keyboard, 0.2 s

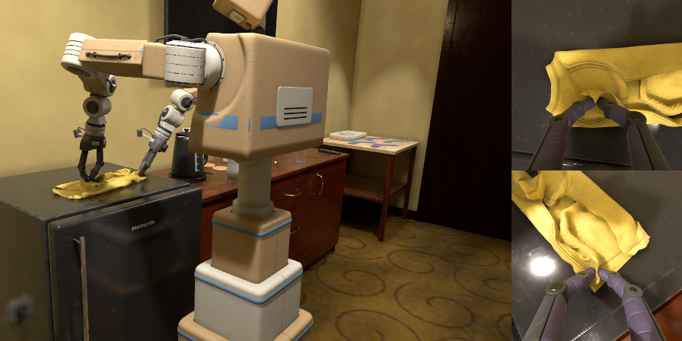R -407 349 1439, -45 87 -18, -36 0 93, 0, tips 0 -9 147, 0 6 148. L -525 331 1260, -17 98 8, 42 0 91, 0, tips 0 7 147, 0 -9 148. Base. Camera 1232, 1 22 98, 100 -5 0

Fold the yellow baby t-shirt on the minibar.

R> a2 f2 w1 j1 L> a5 f3 w2
